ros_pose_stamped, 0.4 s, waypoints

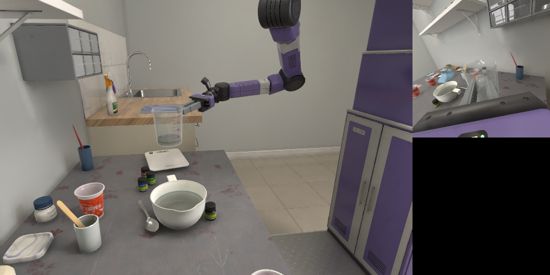R 663 -87 248, 76 62 -20, 63 -77 2, 22. Camera 686 921 457, -12 -94 -31, -99 12 -1
pose: {position: {x: 0.6634, y: -0.0872, z: 0.2478}, orientation: {x: -0.728, y: -0.265, z: -0.598, w: 0.206}}
gripper: {position: 0.0219}

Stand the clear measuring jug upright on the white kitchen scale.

pose: {position: {x: 0.6721, y: -0.1458, z: 0.1893}, orientation: {x: -0.737, y: -0.206, z: -0.619, w: 0.177}}
gripper: {position: 0.0000}
